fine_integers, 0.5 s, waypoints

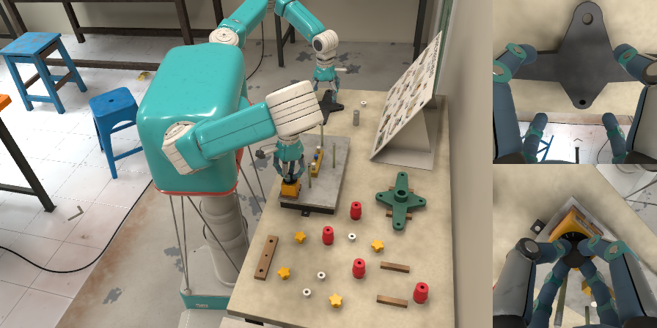R 272 -123 111, -4 -7 -100, 24 97 -8, 14, tips 0 -14 122, 13 0 122, 0 14 122, -15 0 122. L 383 381 56, -1 0 -100, 60 -80 -1, 95, tips 0 54 123, 54 0 123, 0 -54 123, -54 0 123. Base. Camera 361 -1049 983, -17 74 -66, 99 11 -13
27203,-12345,11091,-3854,-30884,1208,1410,0,-1398,12211,1295,0,12245,0,1352,12220,-1469,0,12189,38316,38073,5616,-29727,-9991,210,9477,0,5446,12328,5373,0,12338,0,-5372,12338,-5373,0,12337,0,0,0

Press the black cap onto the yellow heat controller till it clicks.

27201,-12397,10077,-3842,-30869,1199,51,0,1659,9748,-2709,0,8131,0,-2685,8197,2536,0,8281,38355,38073,5600,-29724,-9992,218,9522,0,5461,12326,5408,0,12335,0,-5405,12336,-5407,0,12335,3,0,0
